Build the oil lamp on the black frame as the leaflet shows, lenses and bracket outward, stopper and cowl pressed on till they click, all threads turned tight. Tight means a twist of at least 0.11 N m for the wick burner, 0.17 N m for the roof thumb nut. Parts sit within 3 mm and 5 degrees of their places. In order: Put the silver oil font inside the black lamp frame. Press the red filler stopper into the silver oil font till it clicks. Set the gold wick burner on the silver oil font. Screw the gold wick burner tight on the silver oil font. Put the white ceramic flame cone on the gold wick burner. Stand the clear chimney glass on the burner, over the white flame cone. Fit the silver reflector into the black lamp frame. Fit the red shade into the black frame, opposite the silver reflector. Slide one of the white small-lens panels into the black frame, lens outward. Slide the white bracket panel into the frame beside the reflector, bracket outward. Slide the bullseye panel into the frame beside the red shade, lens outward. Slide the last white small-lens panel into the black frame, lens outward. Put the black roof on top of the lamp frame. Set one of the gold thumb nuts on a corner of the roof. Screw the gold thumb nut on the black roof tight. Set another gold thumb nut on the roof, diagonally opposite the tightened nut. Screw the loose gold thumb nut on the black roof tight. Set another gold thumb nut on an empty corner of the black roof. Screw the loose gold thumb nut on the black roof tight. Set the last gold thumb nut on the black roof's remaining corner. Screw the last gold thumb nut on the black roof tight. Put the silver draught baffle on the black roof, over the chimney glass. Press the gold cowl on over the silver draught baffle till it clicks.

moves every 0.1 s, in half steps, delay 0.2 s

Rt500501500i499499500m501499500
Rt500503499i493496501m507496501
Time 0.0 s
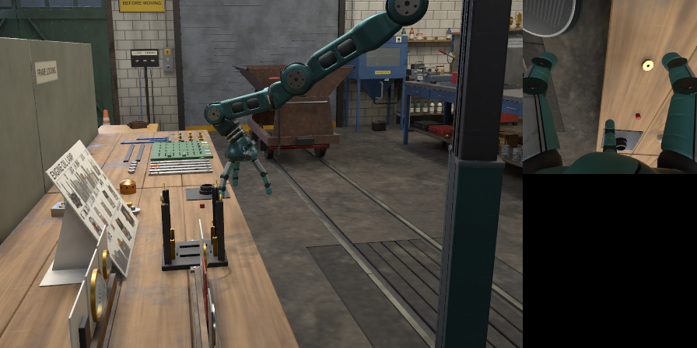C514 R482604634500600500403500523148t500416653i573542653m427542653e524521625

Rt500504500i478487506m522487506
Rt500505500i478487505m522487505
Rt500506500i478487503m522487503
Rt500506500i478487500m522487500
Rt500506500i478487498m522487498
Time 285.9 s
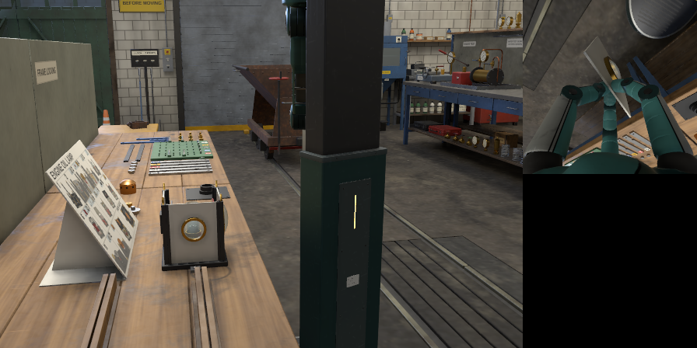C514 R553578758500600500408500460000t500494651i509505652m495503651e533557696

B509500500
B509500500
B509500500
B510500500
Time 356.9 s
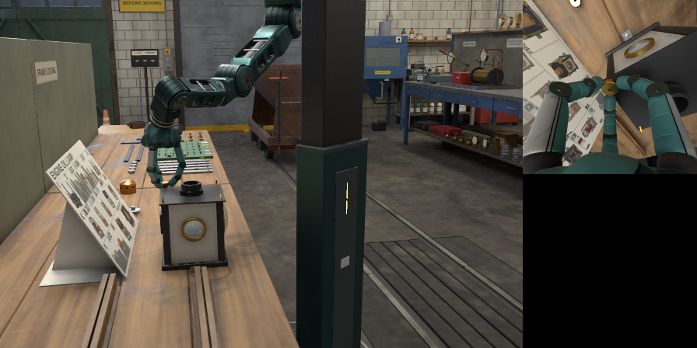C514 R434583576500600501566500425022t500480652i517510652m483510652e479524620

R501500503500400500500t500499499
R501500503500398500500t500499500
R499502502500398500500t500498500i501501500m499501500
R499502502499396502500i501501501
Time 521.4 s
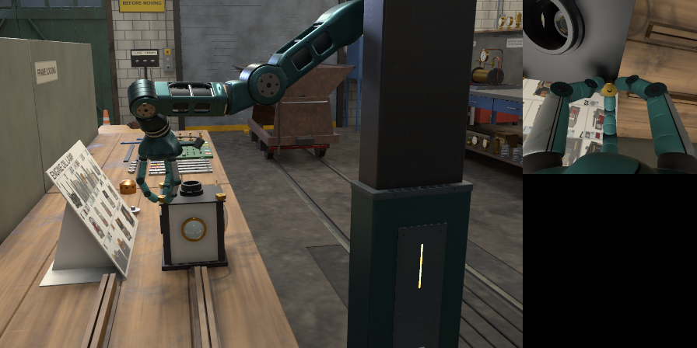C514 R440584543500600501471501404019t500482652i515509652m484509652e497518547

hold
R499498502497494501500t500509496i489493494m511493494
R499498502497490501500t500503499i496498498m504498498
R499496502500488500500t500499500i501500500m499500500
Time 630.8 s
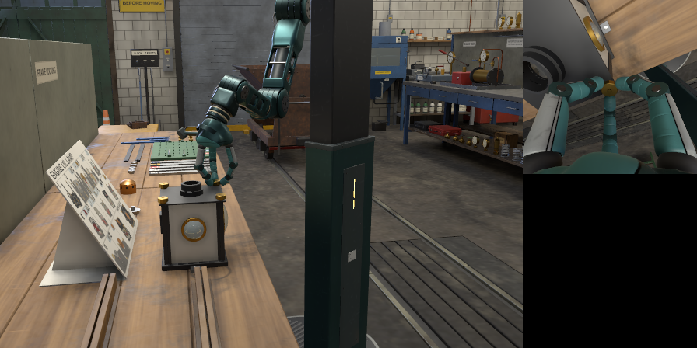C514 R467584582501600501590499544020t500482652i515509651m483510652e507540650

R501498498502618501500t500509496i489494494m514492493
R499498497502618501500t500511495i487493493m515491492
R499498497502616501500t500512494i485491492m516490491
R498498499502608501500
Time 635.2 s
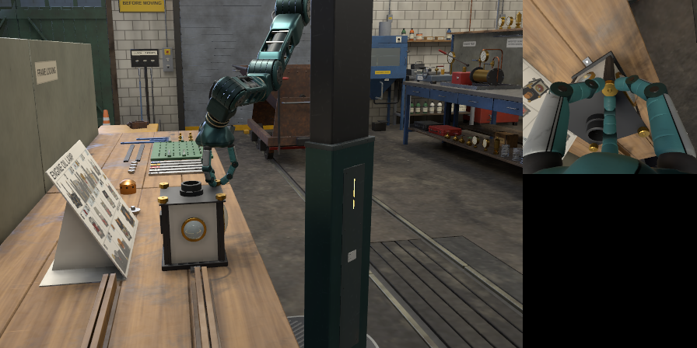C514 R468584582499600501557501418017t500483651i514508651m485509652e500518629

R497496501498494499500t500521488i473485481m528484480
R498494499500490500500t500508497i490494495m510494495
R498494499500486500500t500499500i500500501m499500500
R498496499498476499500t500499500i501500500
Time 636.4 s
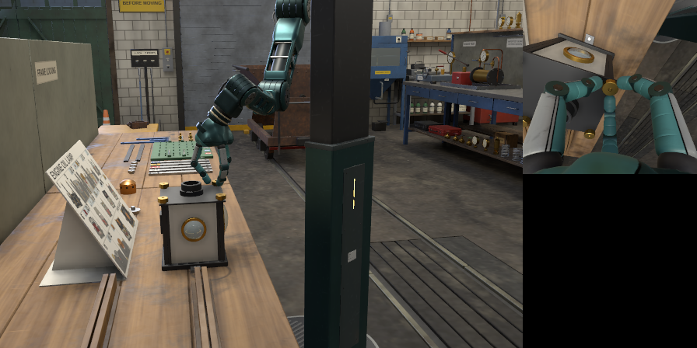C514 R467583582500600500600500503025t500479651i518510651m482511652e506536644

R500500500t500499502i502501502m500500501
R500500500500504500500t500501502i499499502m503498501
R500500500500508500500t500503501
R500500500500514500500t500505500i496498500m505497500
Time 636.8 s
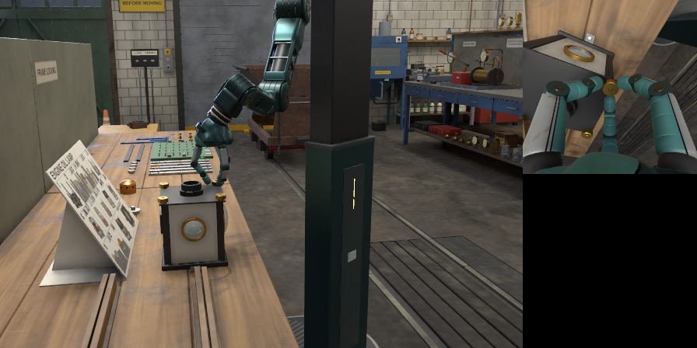C514 R467584582500600500600500502026t500479653i519511652m482511653e506536644

R500500500500522500500t500503499i497498498m504498498
R502500501500556500500t500511495i485491492m516491491
R500500500500594500500t500519489i476486484m525486483
R501500498500612500500t500520488i474485483m527485482
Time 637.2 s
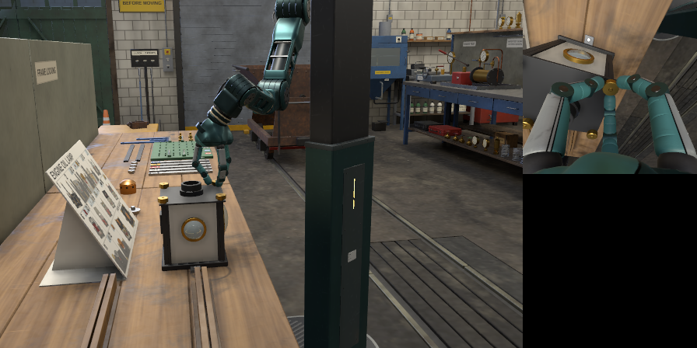C514 R467584582500600500599500487021t500482653i517510652m483510653e506533640

R500498500500612500500t500524486i471483479m530483478
R500496500502572501500t500527483i467481474m533481473
R498496499502526501500t500528482i466480472m535480471
hold
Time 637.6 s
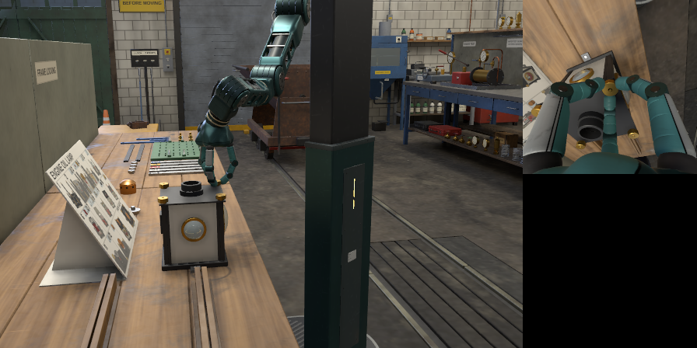C514 R467584582500600500561500421018t500484651i515509651m485509652e500519629

Rm534480472
hold
R500496500
Rt500516491i479488487m521488487
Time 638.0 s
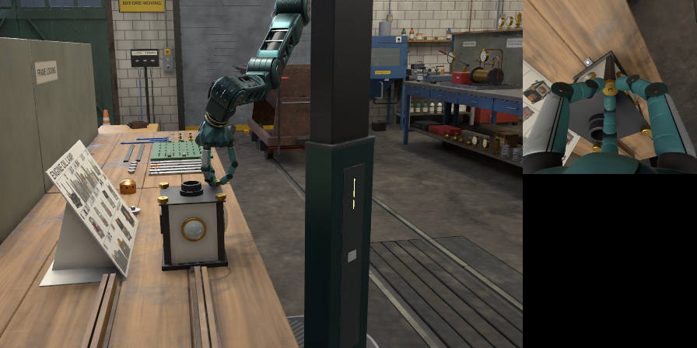C514 R467584582500600500557501418017t500484651i515509651m485509651e500518629

R500496500500496500500t500502499i498499499m502499499
R500496500500490500500t500499500i501500500m499500500
R500496500500486500500t500499500i501500500m499501500
R501498498498464499500t500499499i501500499m499501499
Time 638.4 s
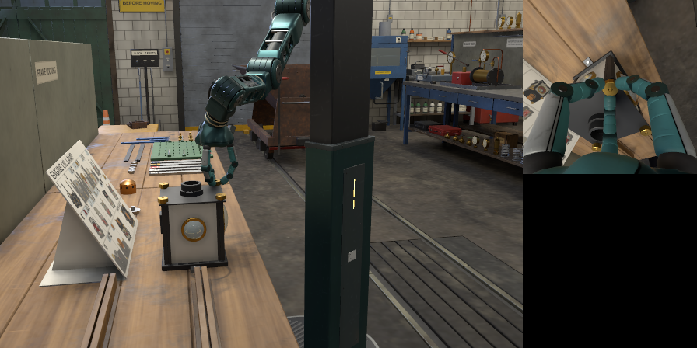C514 R467584582500600500559500419020t500482652i517510652m484509652e501519629

R503502499498424499500t500498499i501501499m498501499
R502502501500394500500m498501500
R501502503500384500500t500499500
R500500504499406502500
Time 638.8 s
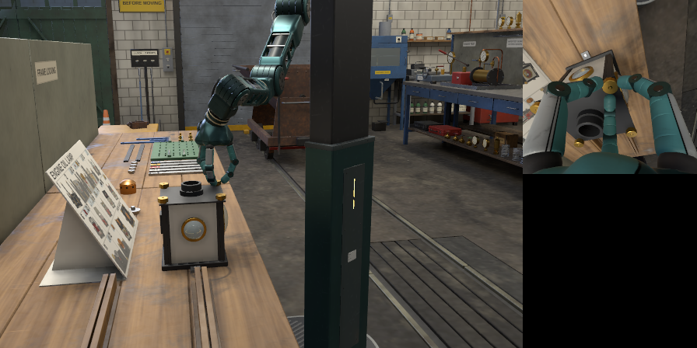C514 R467584582501600500592499460025t500479651i519511651m482510651e505529637

R498500504501452503500
Rt500499501i501500501m499501501
Rt500498501
hold
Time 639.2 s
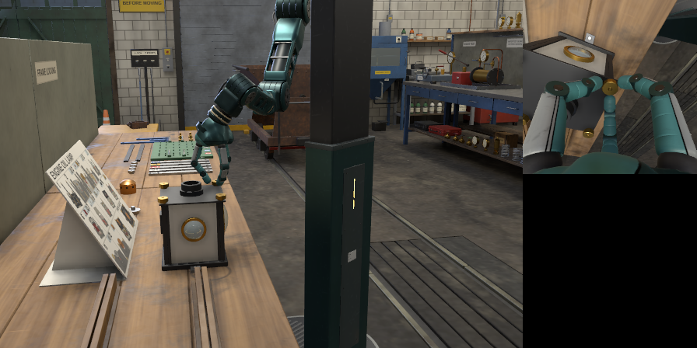C514 R467583582500600500600500503026t500479651i519511651m482511652e507536644

R502500501498502499500t500504500i497498500m504498500
R501500503498506499500i496498500
R501500503500510500500t500504500i496498500m504497500
R500500500500514500500t500504500i496498500m501500500
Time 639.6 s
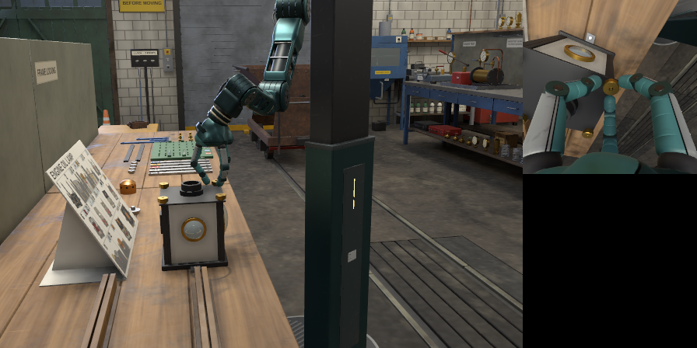C514 R467584582500600500600500501023t500481652i518510652m483510653e507536644

R501500498501536498500t500507497i491495495m511494494
R501502498501576498500t500515492i481489488m521488487
R501500498500606500500t500520488i475486482m527484481
R501500498500616500500t500523487i471484480m530483479
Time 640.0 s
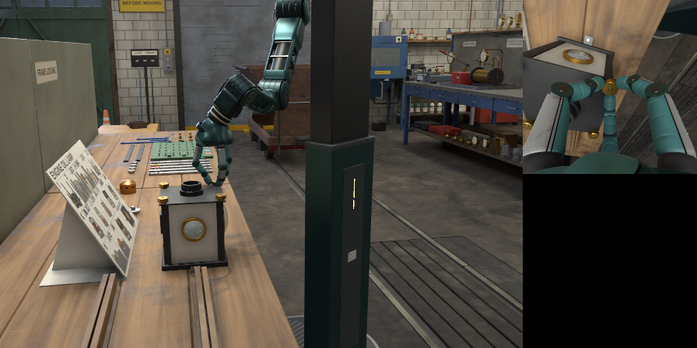C514 R467584582501600500598499479020t500482652i516509652m484509652e505531639

R500498500502596501500t500525485i469482476m531482476
R499496502502550501500t500528482i466480473m534481473
hold
Ri466480472
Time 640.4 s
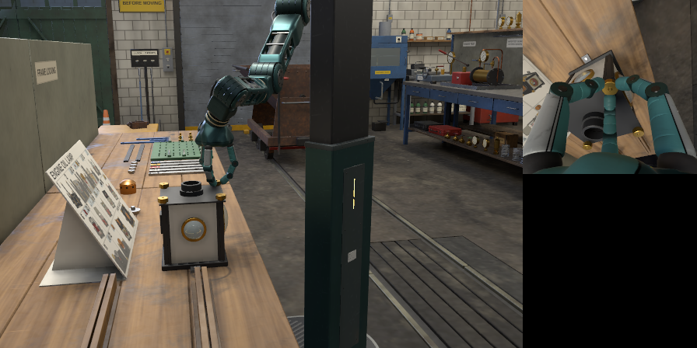C514 R467584582500600500558500418017t500483651i515509651m486508651e500518629

hold
hold
hold
R500494500
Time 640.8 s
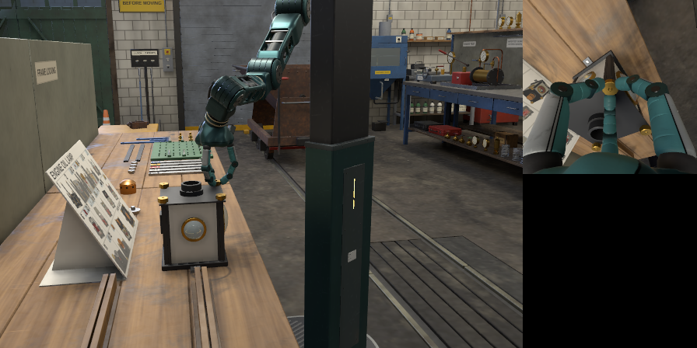C514 R467584582500600500558500418017t500483651i515509651m486508651e500518629

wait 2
R500494500t500523486i471483479m528484479
R500494500t500509496i488493494m512493494
R501502503t500494502i502501501m497502501
R501500503501500498500t500493502i503502501m496502501
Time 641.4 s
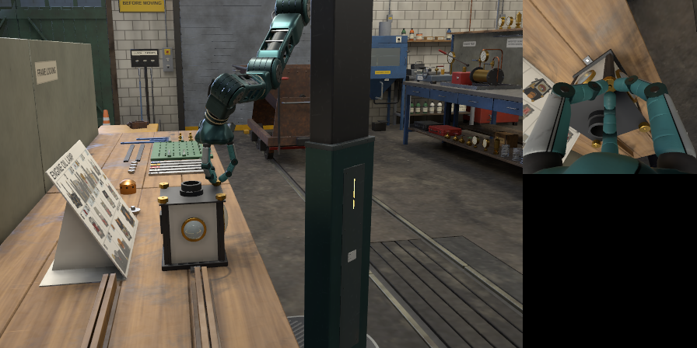C514 R467582582500600499557500418010t500488649i513508650m489506650e500518629

R499490502501486498500t500493502i504502501m495503501
R499480502500472500500t500494502i504503501m495503501
R502476501500468500500t500495501i504502501m494503501
R503478503502470501500t500496501i504502501
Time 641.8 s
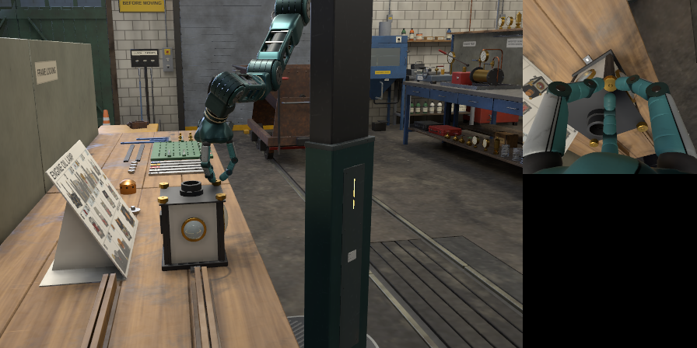C514 R467580582500600500568500427022t500480651i517510651m484509651e501521631

R502486501500480500500t500497501m496502501
R500496500t500498501
hold
hold
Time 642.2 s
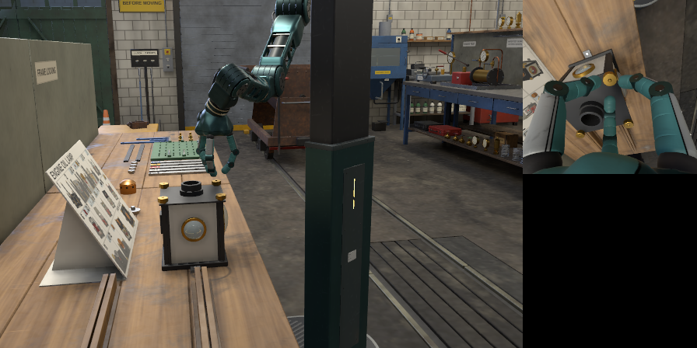C514 R467577582501600500576500435030t500477652i520512652m479512652e502524633

Rt500499500
hold
R503502499
hold
hold
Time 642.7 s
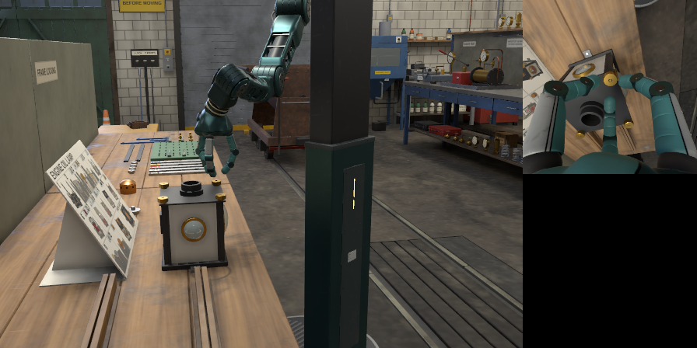C514 R467577582501600500576500435031t500476652i520512652m479512652e502524633

hold
R467486510500502500500t500503500i498499500m502499500
R432474520500506500500t500503499i496498499m504498499
R406472530500510500500t500513495i484491492m516491492
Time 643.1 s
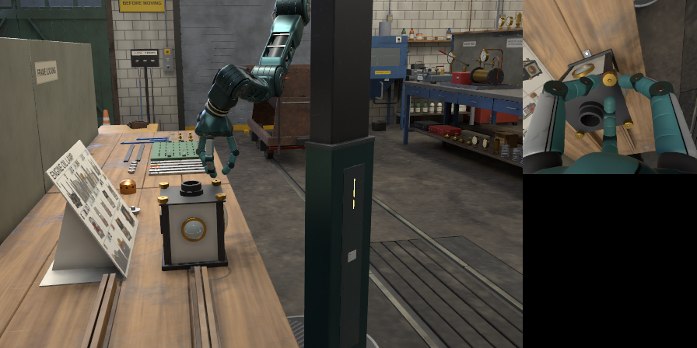C514 R465576583501600500576500435030t500476652i520512652m479512652e501523633

R393476540500510500500t500501500i499500500m501500500
R387478548499510502500t500509496i489494494m511494494
R391480554501510503500t500496503i507504504m494504504
R398480562502510501500t500504499i495497498m506497498
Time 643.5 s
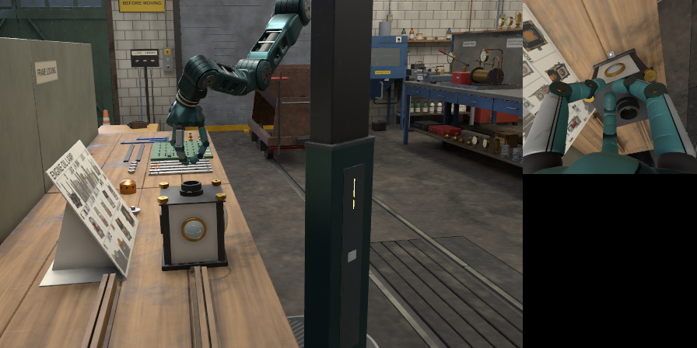C514 R442571590501600500571499429013t500483650i512507649m487507649e488518635

R402480568500510500500t500494503i508504504m493504504
R407480577499512502500
R412480584499512502500
R421480590499510502500
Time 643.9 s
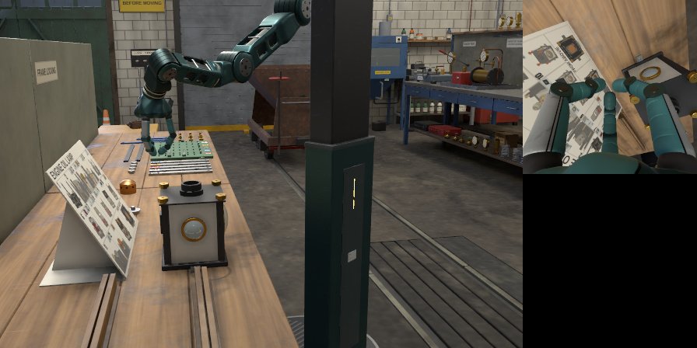C514 R420567605500600500565500424019t500481652i515509651m485508651e475513640

R429480595501510503500
R438480604502510501500
R448478608500508500500
R455478611500508500500
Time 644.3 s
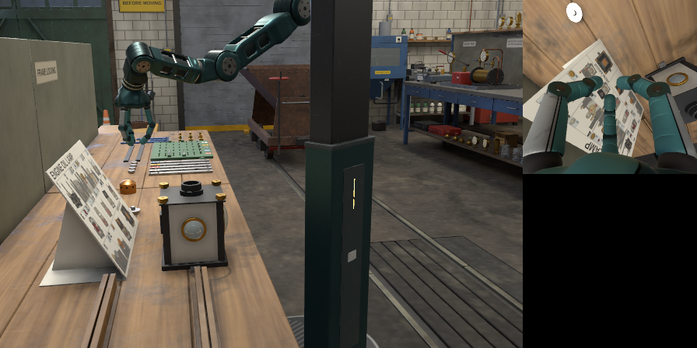C514 R403562626500600500558500419023t500479652i517510652m483510652e466513651

R461478612502508501500
R470480601502508501500
R479484581500506500500
R489490545
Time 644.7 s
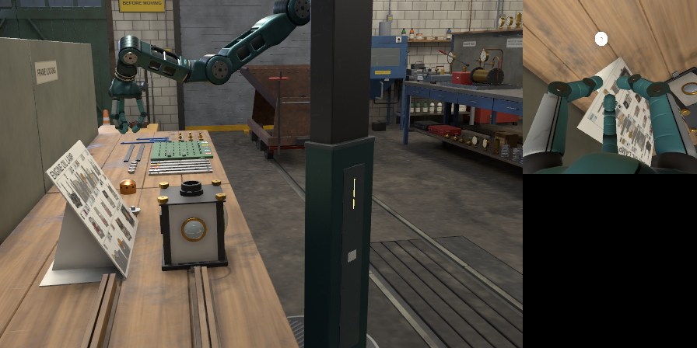C514 R393557652500600500553500415023t500479652i517510652m483510652e460517663

hold
R501500498502500501500
hold
hold
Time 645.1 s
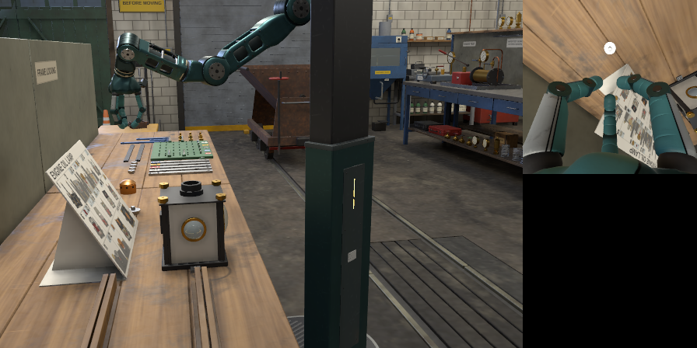C514 R392556655500600500552500415023t500479652i517510652m483510652e459517666

R500506500
R499516502e500516500
R502526501e500530500
R500536500e500538500
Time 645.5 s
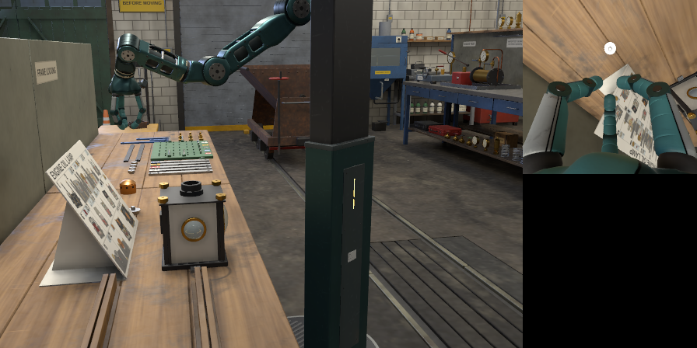C514 R392558655500600500552500415023t500479652i517510652m483510652e460518666

R500544500e500542500
R500552500e502546501
R500550500e502544501
R500544500e500542500
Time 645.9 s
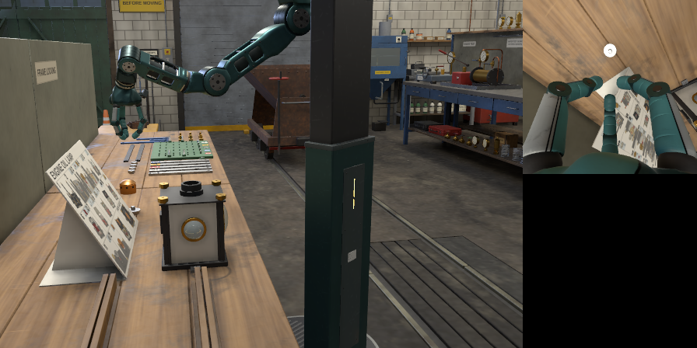C514 R392569655500600500552500415023t500479652i517510652m483510652e460528666

R500540500e500542500
R500540500e500542500
R500540500e500542500
R500542500e500542500
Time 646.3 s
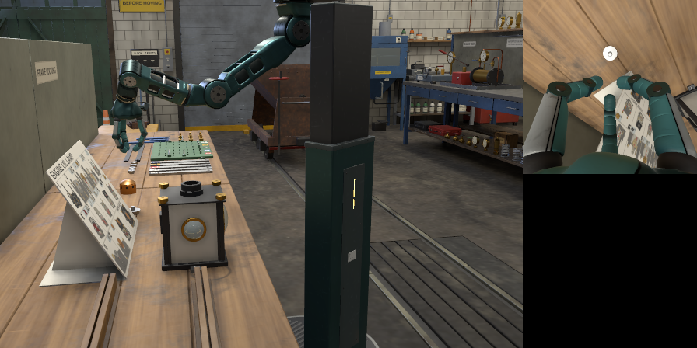C514 R392578655500600500552500415023t500479652i517510652m483510652e460537666

R500542500e500542500
R500542500e500542500
R500540500e500542500
R500540500e500542500
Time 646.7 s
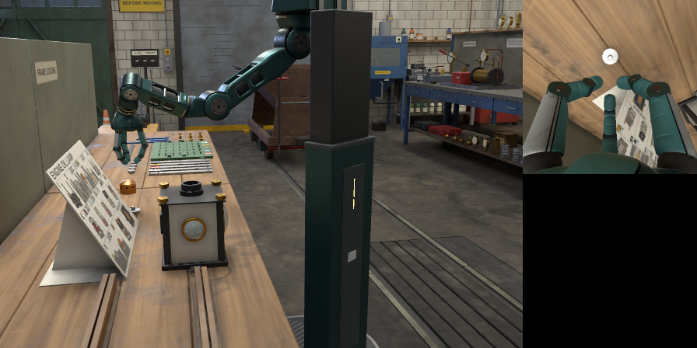C514 R392587655500600500552500415023t500479652i517510652m483510652e460546666

R502542501e500542500
R502538501e500540500
R500538500e500540500
R500542500e500542500
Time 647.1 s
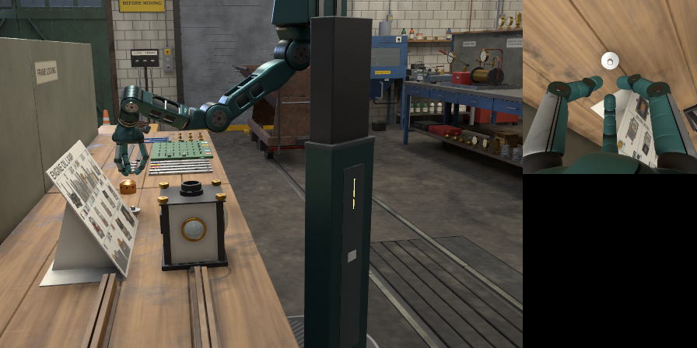C514 R392596655500600500552500415023t500479652i517510652m483510652e460556666

R500542500e500542500
R500534500e498540499
R500524500e498534499
R500512500e498520499
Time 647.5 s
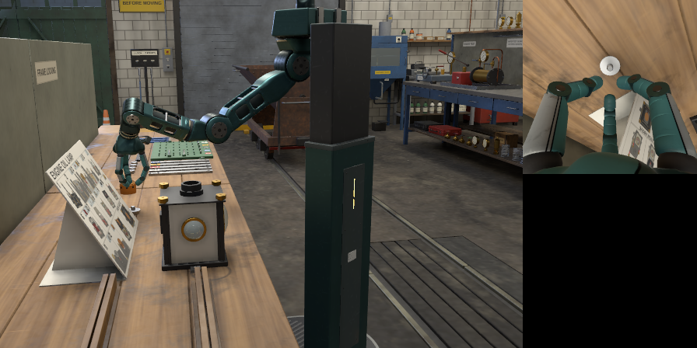C514 R392605655500600500552500415023t500479652i517510652m483510652e460565666

hold
hold
hold
hold
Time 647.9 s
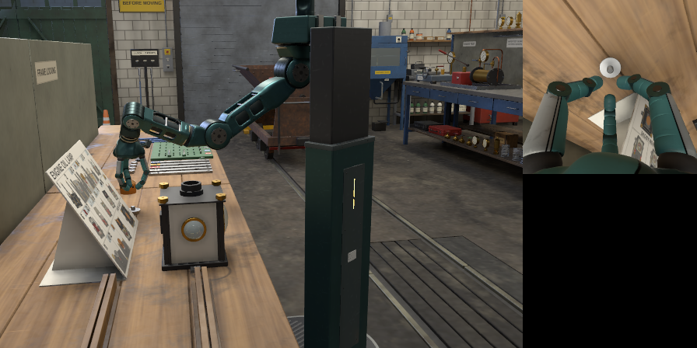C514 R392606655500600500552500415023t500479652i517510652m483510652e459567666

R500536500
R500566500
R500570500
R498558499
R500542500
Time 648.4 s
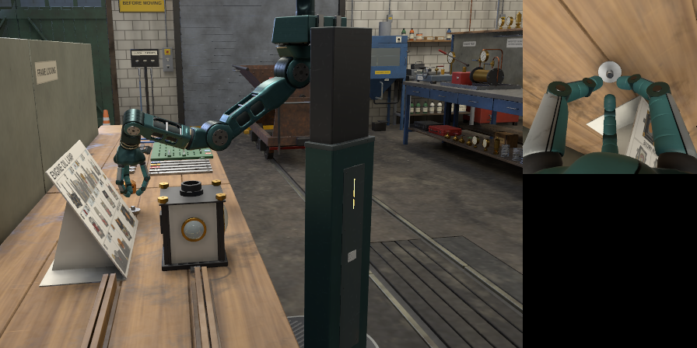C514 R392615655500600500552500415024t500479652i517510652m483510652e461570667

R502526501
R500512500
hold
hold
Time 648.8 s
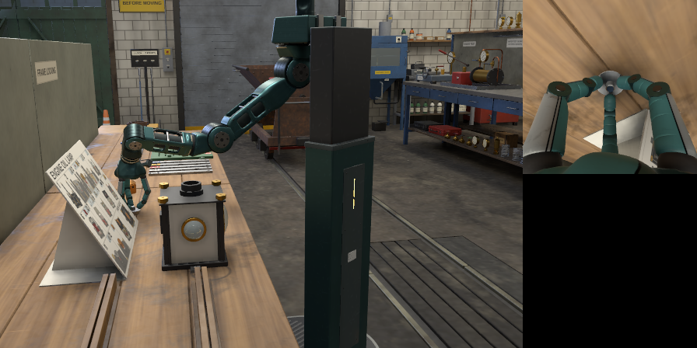C514 R392623655500600500552500415023t500480652i517510652m483510652e462570667

Rt500502500i499499500m502499500
Rt500505500i497498500m503498500
hold
Rt500505500i497498500m504498500
Rt500504500i497498500m504498500
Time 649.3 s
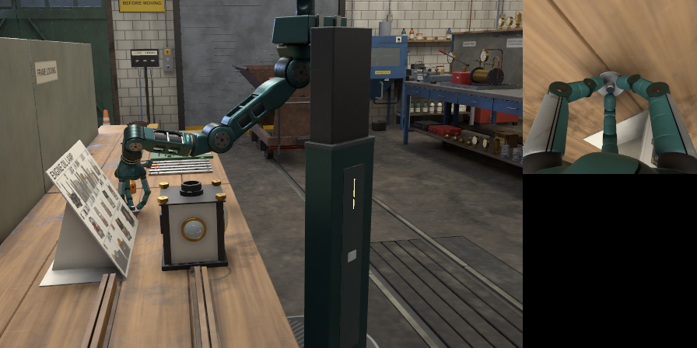C514 R392623655500600500552501415017t500484652i515509652m485509652e462570667

Rt500504500i497498500
Rt500504500i496498500m501499500
Rt500501500i499500500
Rt500505497i494496496m507496496
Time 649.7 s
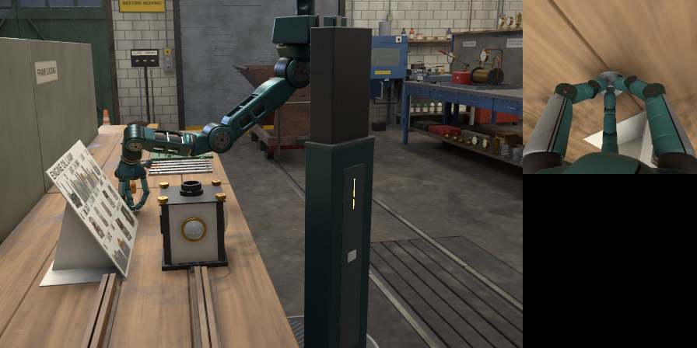C514 R392623655499600500552501415011t500487653i513507653m487507653e462570667

Rt500510494i488493492m514492492
Rt500513493i484491490m516490490
Rt500512494i485492491
Rt500511494
hold
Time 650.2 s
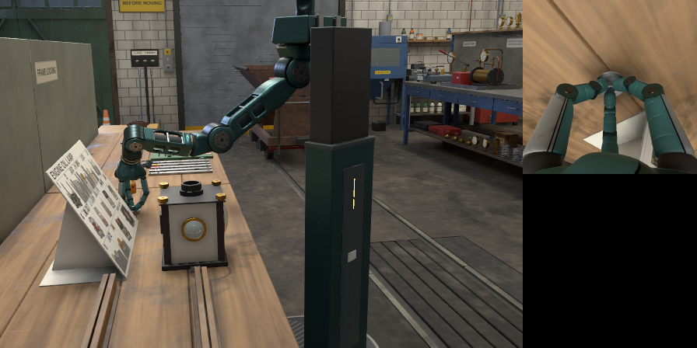C514 R392623655500600500552500415008t500489652i512507651m489506652e462571667

hold
R504464480500496500500
R510426458500492500500
R513406436500486500500
